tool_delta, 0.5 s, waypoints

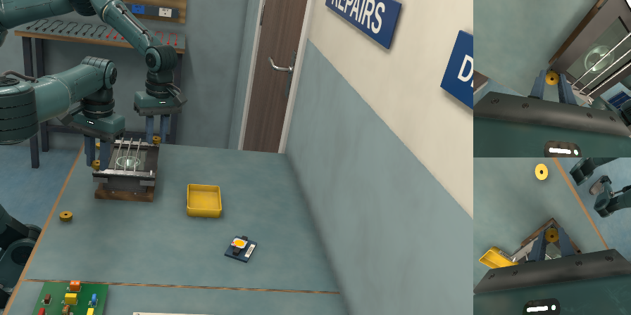R -245 528 935, -1 100 0, -93 -1 36, 24. L -139 529 1101, -1 100 -1, -86 -1 -51, 24. Base. Camera 623, 6 45 89, 99 -13 0

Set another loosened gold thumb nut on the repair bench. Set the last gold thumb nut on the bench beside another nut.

R523496463500501546490 L486498459500500537490 B500500500
